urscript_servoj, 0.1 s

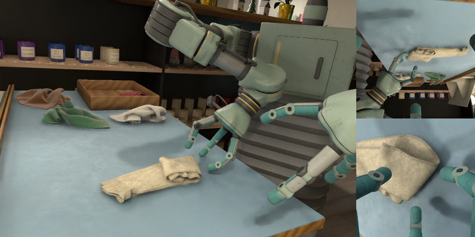R joints 98 14 -116 132 -154 129 121, 401 -148 45, 39 -45 -81, -54 60 -59, 71, tips 0 -44 147, 38 22 147, -37 22 147. L joints 92 25 -88 63 -84 104 7, 556 68 152, -30 -57 -77, 94 -6 -32, 142, tips 0 82 147, 71 -41 147, -71 -41 147. Torso joints 285. Base. Camera 996 91 320, -85 -45 -28, -50 86 10
servoj([1.7172, 0.2508, -2.0184, 2.3111, -2.6949, 2.2531, 2.1094]) # right
rq_move(127) # right
set_thumb([0.000, -0.044, 0.147]) # right
set_index([0.038, 0.022, 0.147]) # right
set_middle([-0.037, 0.022, 0.147]) # right
servoj([1.5987, 0.4428, -1.5293, 1.0978, -1.4623, 1.8197, 0.1203]) # left
rq_move(0) # left
set_thumb([0.000, 0.082, 0.147]) # left
set_index([0.071, -0.041, 0.147]) # left
set_middle([-0.071, -0.041, 0.147]) # left
set_torso([0.285])
set_base([0.000, 0.000, 0.0000])

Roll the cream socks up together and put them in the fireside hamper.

servoj([1.7158, 0.2345, -2.0521, 2.3080, -2.7036, 2.2334, 2.1450]) # right
rq_move(126) # right
set_middle([-0.037, 0.021, 0.147]) # right
